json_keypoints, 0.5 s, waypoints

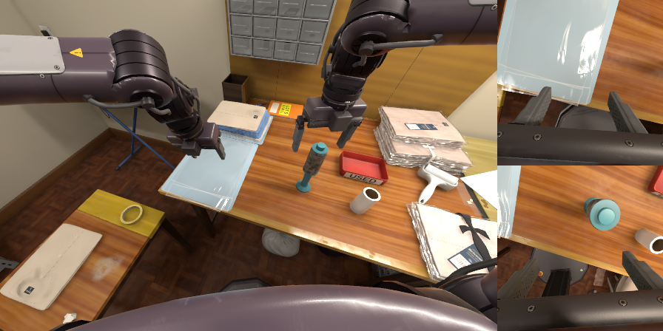R 435 -219 1062, 0 0 -100, 0 -100 0, 110. L 484 73 1005, 26 -15 -96, -24 -97 9, 75. Camera 131 -8 1370, 63 -6 -77, -10 -99 0
{"right": {"points": [434.9, -218.9, 1182.3, 434.7, -153.9, 1062.3, 434.9, -283.9, 1062.3]}, "left": {"points": [453.4, 91.0, 1119.2, 472.7, 27.3, 1008.6, 495.3, 119.1, 1000.4]}}

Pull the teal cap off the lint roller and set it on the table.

{"right": {"points": [438.6, -224.7, 1182.2, 435.5, -158.9, 1062.7, 445.6, -288.5, 1061.8]}, "left": {"points": [399.8, 33.9, 1062.5, 433.6, -61.6, 982.4, 491.9, 13.0, 974.5]}}
